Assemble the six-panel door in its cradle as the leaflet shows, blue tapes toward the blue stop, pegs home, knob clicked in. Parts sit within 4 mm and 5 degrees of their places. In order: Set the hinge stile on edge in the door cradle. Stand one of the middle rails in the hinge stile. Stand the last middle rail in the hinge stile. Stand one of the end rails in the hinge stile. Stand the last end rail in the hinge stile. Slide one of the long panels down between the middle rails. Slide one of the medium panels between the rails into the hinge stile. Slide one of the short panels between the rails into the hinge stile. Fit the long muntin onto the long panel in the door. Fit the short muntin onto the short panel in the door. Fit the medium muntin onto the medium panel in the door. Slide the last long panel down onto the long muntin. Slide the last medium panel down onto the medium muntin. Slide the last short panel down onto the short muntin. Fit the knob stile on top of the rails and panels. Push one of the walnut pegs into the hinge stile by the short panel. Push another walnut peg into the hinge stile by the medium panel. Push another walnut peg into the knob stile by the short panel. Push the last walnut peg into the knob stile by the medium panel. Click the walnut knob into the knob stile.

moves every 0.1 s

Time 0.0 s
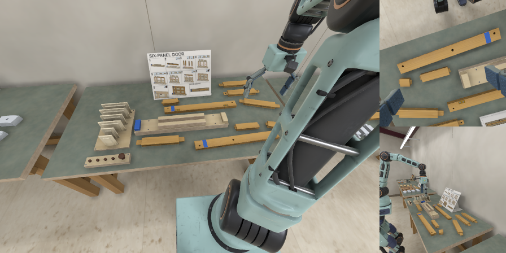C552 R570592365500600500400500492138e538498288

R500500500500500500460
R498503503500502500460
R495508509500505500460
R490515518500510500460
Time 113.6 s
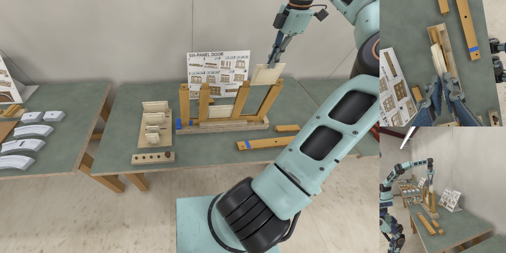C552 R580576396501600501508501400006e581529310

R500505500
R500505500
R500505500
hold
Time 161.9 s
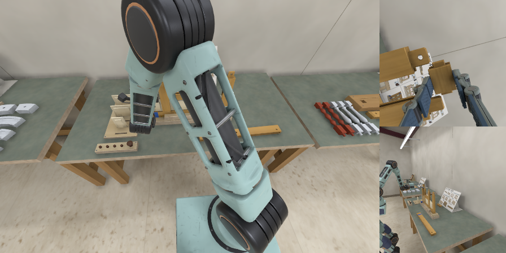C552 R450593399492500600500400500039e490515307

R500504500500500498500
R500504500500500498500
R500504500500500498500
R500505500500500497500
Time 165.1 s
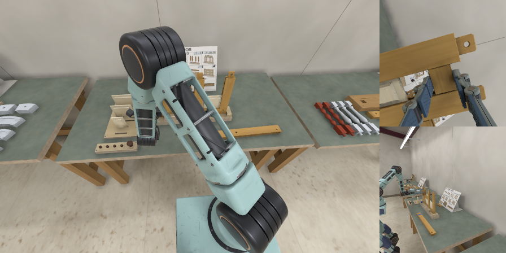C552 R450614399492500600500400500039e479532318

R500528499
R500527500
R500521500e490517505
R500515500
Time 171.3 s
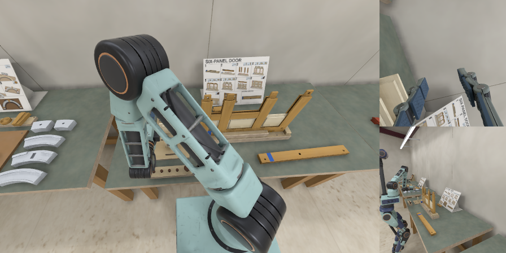C552 R452618371496505600502400505058e473531310

R501487539486507504500
R504489544483506505500
R508493543482504506500
R514498543482500507500
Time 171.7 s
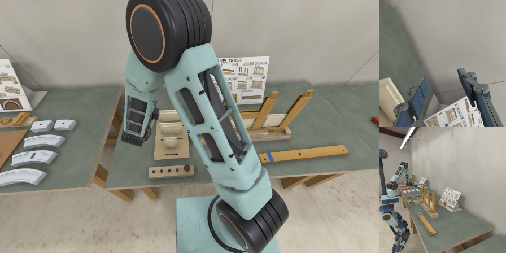C552 R455613390503529596511405529058e490517310

R520504543482495508500
R526509540483492507500
R531513537484490505500
R534517531484488503500
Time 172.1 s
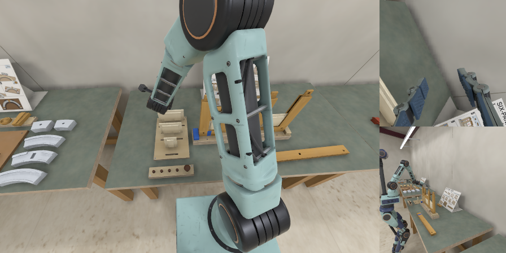C552 R466617407489551585514416552058e508511311

R539520528483488501500
R542522523483489499500
R543523520483490498500
R544524516483492497500
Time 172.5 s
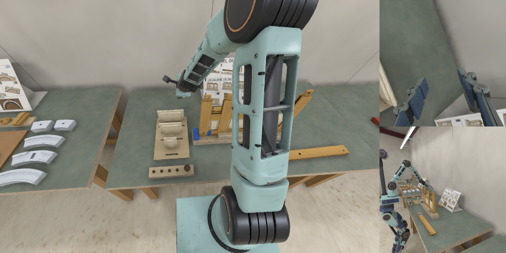C552 R481625416478568570504429571058e523512316

R546524515482493496500
R546526513482494495500
R548527512482496494500
R548527509482497493500
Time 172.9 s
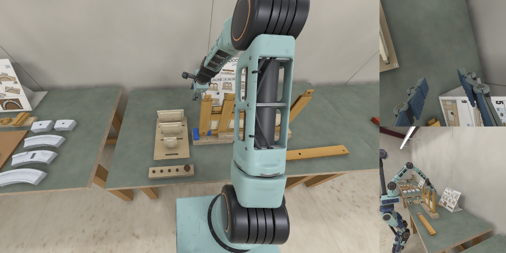C552 R504638423480587544492454588058e528518325

R549526507483498493500
R550526506484500493500
R550526505485501493500
R550527504485501493500
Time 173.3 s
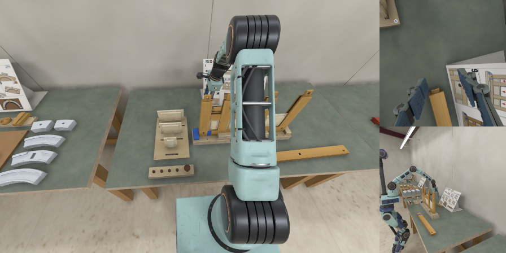C552 R526649425489597521487478597058e528531336

R550526502486502493500
R549524501488503494500
R545523501489503494500
R533517500492502495500
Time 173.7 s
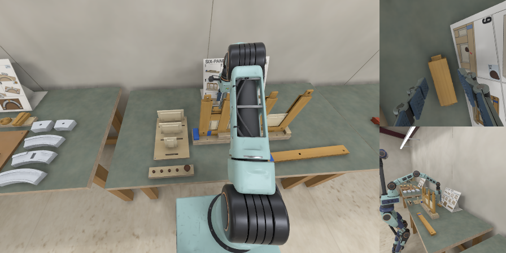C552 R546659426498600503490497599058e533548346

R520511500496501497500
R509504500
R503501500500500499500
hold
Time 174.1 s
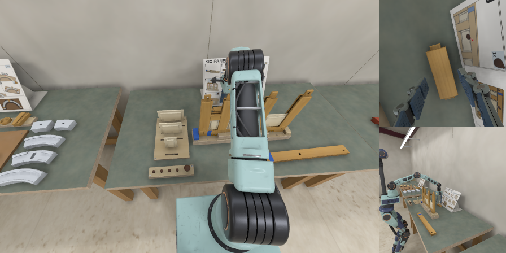C552 R550661426500600500490500600058e534553348

R499500501500500500500
hold
R500500500
R500500500
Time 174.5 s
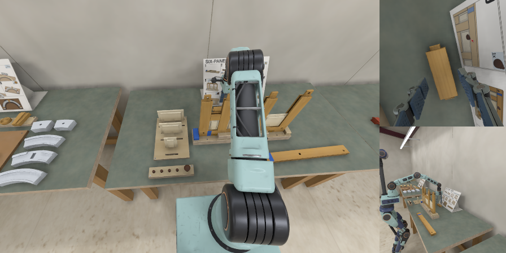C552 R550661426500600500490500600058e534554348

R501505500
R501510500
R500514500
R500515500
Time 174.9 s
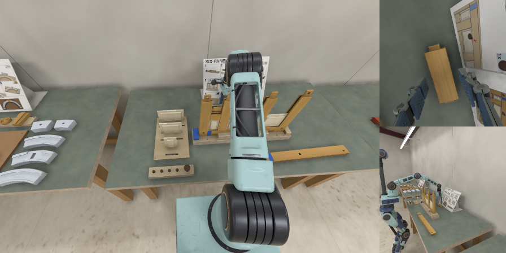C552 R550664426500600500490500600058e534556349

R500512499
R500506500
R500502500
hold
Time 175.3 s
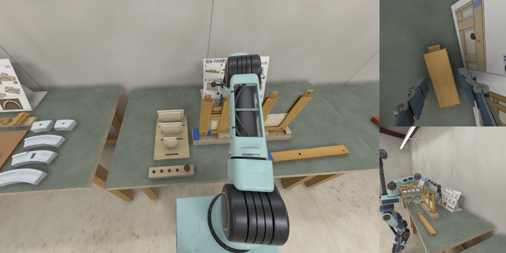C552 R550668426500600500490500600058e535558349

R500501500500500500470
R500500500
hold
hold
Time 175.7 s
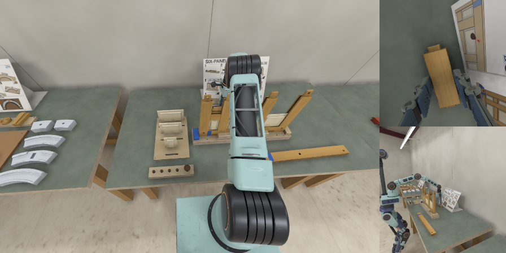C552 R550668426500600500490500600040e535558349

hold
hold
hold
hold
R500491500
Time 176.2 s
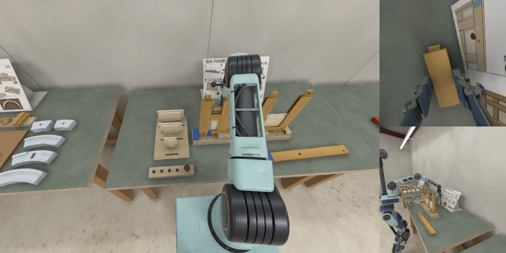C552 R550668426500600500490500600039e535558349

R501481500
R505471499502499501500
R511466498504499503500
R520460496509498506500e525460479
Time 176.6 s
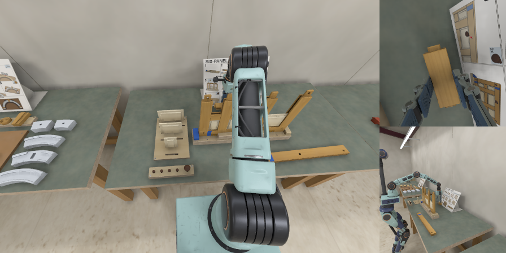C552 R551659426499600503490497599039e536549346

R527456495513497508500
R530455493515496508500
R529456492515496508500
R530456490516497507500
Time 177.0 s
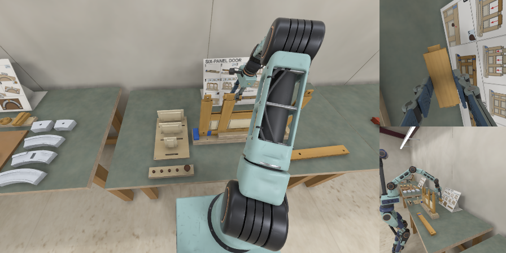C552 R565638423486596525486473595039e551530332

R530456489516497507500
R529457488517497507500
R529457488517498506500
R528459486517499505500
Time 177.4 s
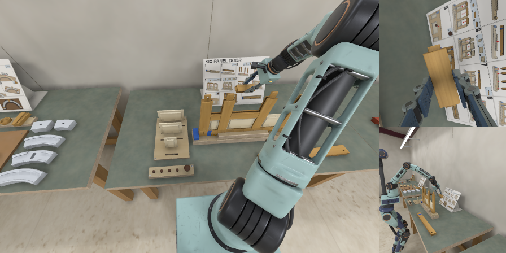C552 R577619418476585547486449585039e564519314

R527460485518499504500
R526462483518500504500
R527463482518501504500
R524466481518501503500
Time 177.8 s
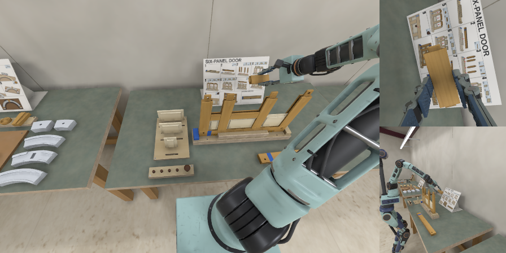C552 R589602410473568568490427568039e573513295

R523468480518501502500
R523470478519502502500
R522472476519503502500
R520476474518504501500
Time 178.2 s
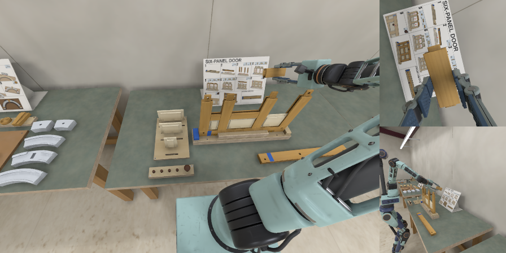C552 R599589401474546585494411546039e578511278

R516481472518505501500
R515486469518506501500
R513491465518506501500
R509499462517507500500
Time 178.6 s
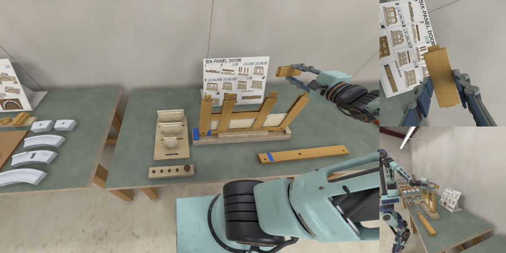C552 R605583387482521596498402521039e581511264

R505507460516507500500e518515469
R501514465513506500500e522520473
R499519472510504500500e522521481
R498520485505502500500
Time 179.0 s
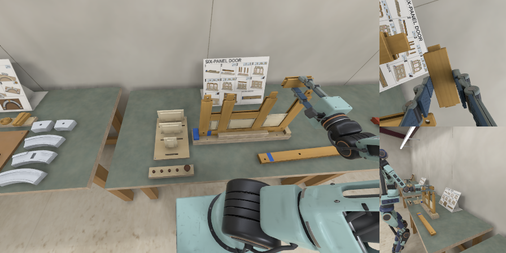C552 R607588372492501600499400501039e589518253

R498517495
R499510500500500500500
R499503500
hold
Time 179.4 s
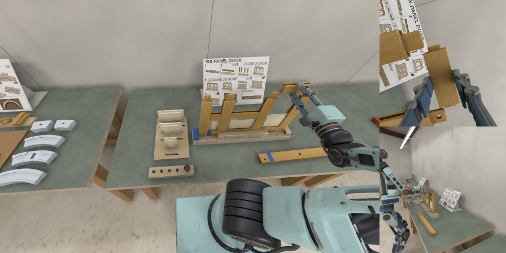C552 R606593370493500600500400499039e593522252

hold
hold
R501501500500499500500
R501502500
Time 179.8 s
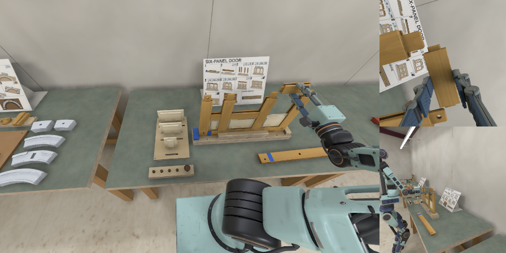C552 R607593370493500600499400500039e593522252

R501503500
R500503500
R499503500500500499500
R500503500500500498500
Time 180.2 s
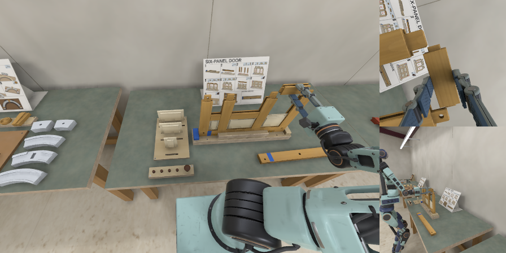C552 R607594370492500600499400500039e594523252

R500504500500500498500
R500505500500500498500
R500506500500500498500
R500506500500500498500
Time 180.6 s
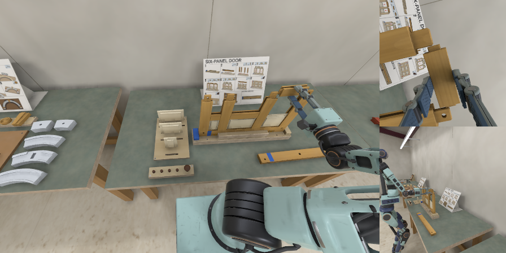C552 R607596370492500600496400500039e595525253

R501505500
R500504500500500499500
R500504500
R500505500
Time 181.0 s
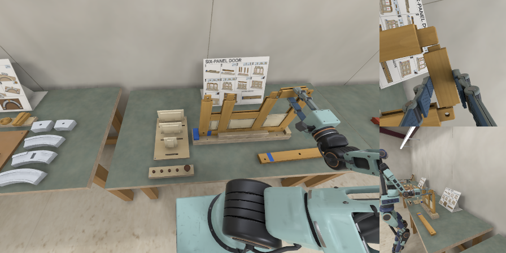C552 R607598370492500600494400500039e597526253

R499503500
R497501500
R497500500
R499501500
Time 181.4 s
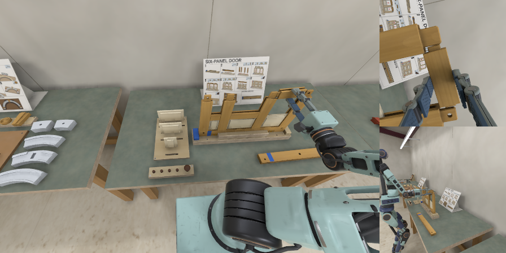C552 R606599370492500600494400500039e597527253

R500503500
R500505500500500501500
R501505500500500502500
R501505500500500503500
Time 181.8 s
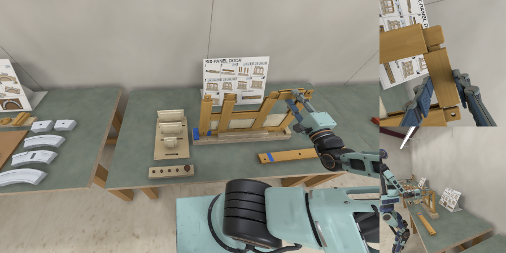C552 R606601370492500600496400500039e598529253

R501505500500500503500
R501505500500500503500
R501504500
hold
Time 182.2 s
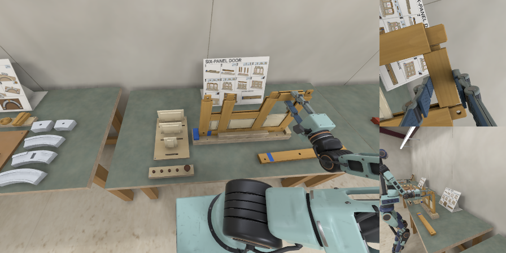C552 R607603370492500600500400500039e600531253

R500500500
hold
R500501500
R500507500
R500515500e510515498
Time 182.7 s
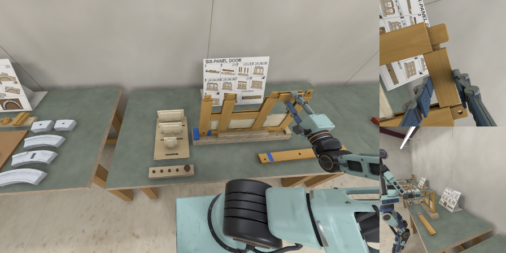C552 R607604370492500600499400500039e601532254

R500522500
R500527500
R500530500
R500530500
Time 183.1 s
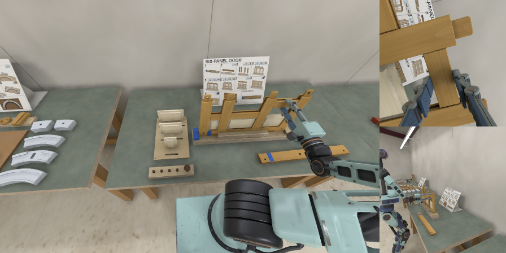C552 R607614370492499600500400499039e607542254

R500528500
R499527500
R500522500
R500514500
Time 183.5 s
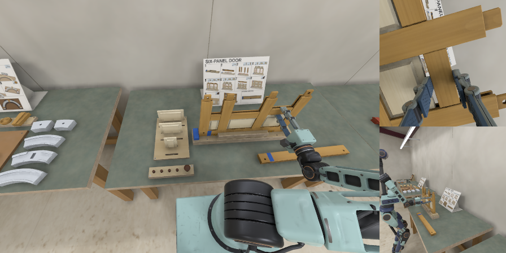C552 R607627370492499600500400499039e612552256

R500509500
R500505500500500500510e502506498
R500502500500500500508e501503497
R500499500
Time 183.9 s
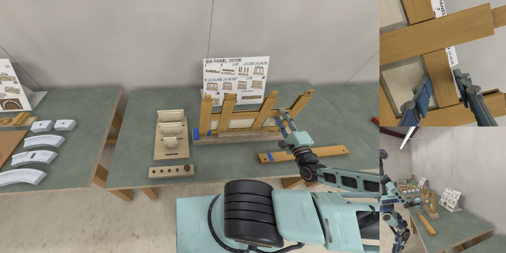C552 R607629370492499600499400499046e613555256

R500499500
R500499500
hold
hold
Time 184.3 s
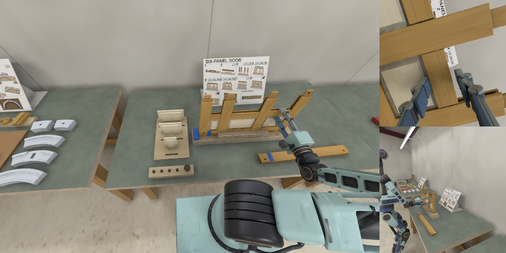C552 R607629370492500600499400500047e613554256

R501499492
R501498483
R499493478499498500500
R496486479497496500479
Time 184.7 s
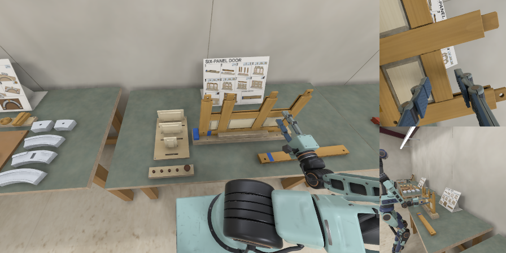C552 R606627363490501600500400501047e611551252

R490473485494493499500
R484461491491489499500
R478455496489487499500
R475456499488486499500
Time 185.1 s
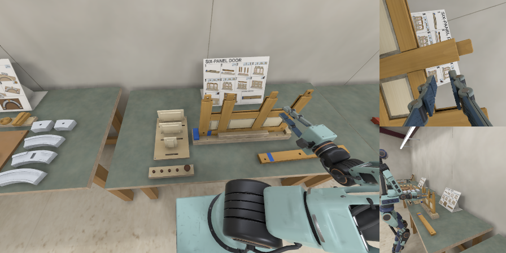C552 R599610359475515596497401515026e597527254

R474459502487486499500
R472462505487487500500
R470464508487487501500
R468468509486488501500
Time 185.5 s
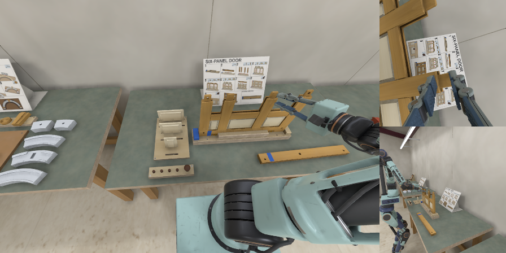C552 R586594361458534584492406534026e574507262

R466472512486489501500
R464475514486490501500
R462479517485491502500
R458482519484492502500
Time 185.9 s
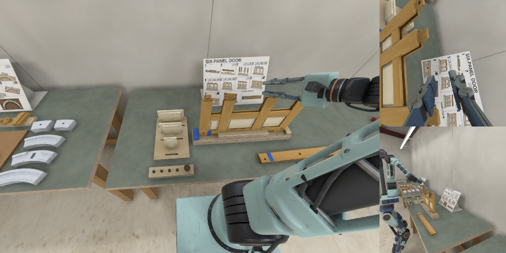C552 R570584368446551567487417554026e558499269

R455487522483494502500
R454491523483496501500e488497510
R453496524484497500500
R453500524485499500500
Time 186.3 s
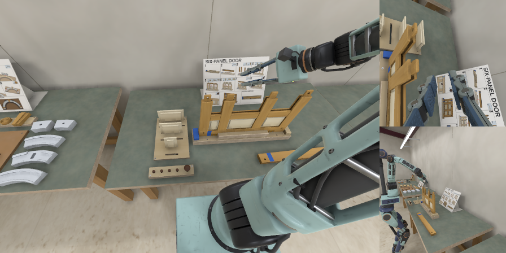C552 R552581376442564550484431570026e551498274

R453505524485501500500
R454508524486502498500
R455512523487503497500
R454516522487504496500
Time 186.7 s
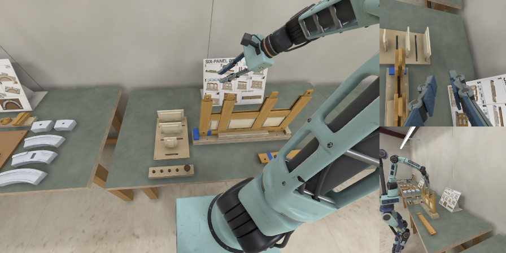C552 R529585388446577534484451585026e551499282

R456519521488504495500
R457522520489505494500
R457526518490505493500
R458528516491505492500
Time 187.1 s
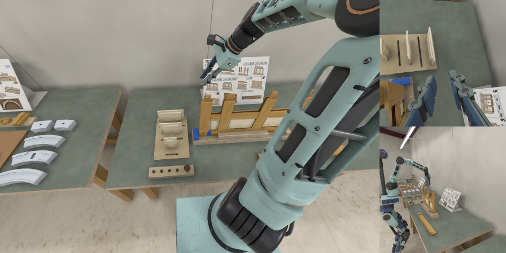C552 R511596396456587523485467593026e549503296

R459531514491505491500
R460533513491505491500
R461535511492505490500e477517535
R463537508493505490500
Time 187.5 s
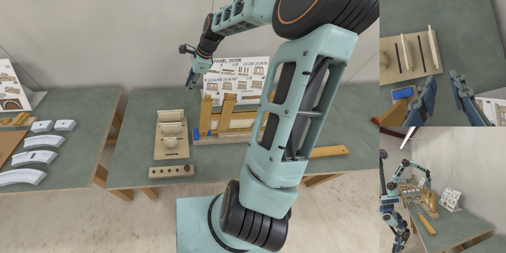C552 R493610401470595514488482598026e540510313

R464538506494504489500
R466539504494503489500
R466542502495503489500
R469542500495503489500
